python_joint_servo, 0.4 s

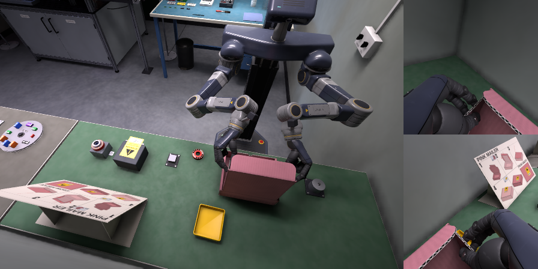R joints 22 76 -56 89 16 -96 118, 664 -142 1072, 68 34 -65, 44 -90 0, 2, tips 21 41 123, 27 61 127, 6 55 126, -10 43 56, -22 41 51. L joints 19 97 -81 83 37 -91 142, 663 76 1071, 69 -32 -65, -43 -90 -1, 1, tips 18 -44 123, 25 -64 127, 3 -57 126, -10 -43 56, -22 -42 51. Torso joints 492. Base. Camera 991 -183 1699, -58 -11 -81, -20 98 1
right.servo_j([0.382, 1.325, -0.971, 1.550, 0.272, -1.672, 2.058])
right.gripper.move(0.002)
right.move_thumb(0.021, 0.041, 0.123)
right.move_index(0.027, 0.061, 0.127)
right.move_middle(0.006, 0.055, 0.126)
right.move_ring(-0.010, 0.043, 0.056)
right.move_little(-0.022, 0.041, 0.051)
left.servo_j([0.324, 1.702, -1.422, 1.455, 0.654, -1.585, 2.487])
left.gripper.move(0.001)
left.move_thumb(0.018, -0.044, 0.123)
left.move_index(0.025, -0.064, 0.127)
left.move_middle(0.003, -0.057, 0.126)
left.move_ring(-0.010, -0.043, 0.056)
left.move_little(-0.022, -0.042, 0.051)
torso.move(0.492)
base.move(0.000, 0.000, 0.000)

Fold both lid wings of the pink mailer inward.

right.servo_j([0.401, 1.319, -0.975, 1.585, 0.334, -1.610, 2.012])
right.gripper.move(0.018)
right.move_thumb(0.018, 0.029, 0.123)
right.move_index(0.026, 0.067, 0.125)
right.move_middle(0.006, 0.064, 0.124)
right.move_ring(-0.010, 0.042, 0.058)
right.move_little(-0.022, 0.040, 0.052)
left.servo_j([0.345, 1.690, -1.405, 1.495, 0.668, -1.510, 2.433])
left.gripper.move(0.017)
left.move_thumb(0.017, -0.030, 0.124)
left.move_index(0.025, -0.068, 0.126)
left.move_middle(0.003, -0.066, 0.125)
left.move_ring(-0.010, -0.041, 0.058)
left.move_little(-0.022, -0.041, 0.053)
